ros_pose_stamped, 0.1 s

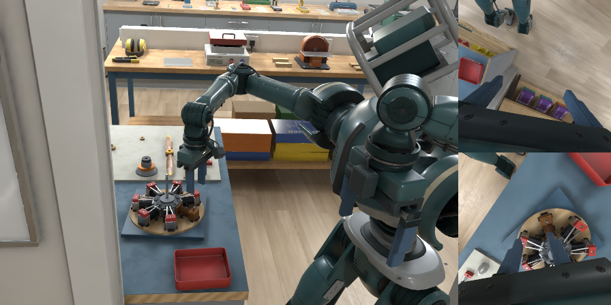R 415 -267 113, -2 1 -100, 77 64 -1, 44. L 307 281 351, 0 0 -100, 0 100 0, 110. Base. Camera 698 673 743, -33 -82 -47, -94 34 6
right_pose: {position: {x: 0.4154, y: -0.2670, z: 0.1130}, orientation: {x: -0.423, y: -0.906, z: 0.001, w: 0.008}}
right_gripper: {position: 0.0442}
left_pose: {position: {x: 0.3067, y: 0.2814, z: 0.3515}, orientation: {x: 0.000, y: -1.000, z: 0.000, w: 0.000}}
left_gripper: {position: 0.1100}
base: {forward: 0.0000, left: 0.0000, turn_left: 0.000}

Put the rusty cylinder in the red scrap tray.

right_pose: {position: {x: 0.4275, y: -0.2405, z: 0.0968}, orientation: {x: -0.388, y: -0.922, z: 0.000, w: 0.003}}
left_pose: {position: {x: 0.3067, y: 0.2813, z: 0.3514}, orientation: {x: 0.000, y: -1.000, z: 0.000, w: 0.000}}
base: {forward: 0.0000, left: -0.0002, turn_left: 0.000}
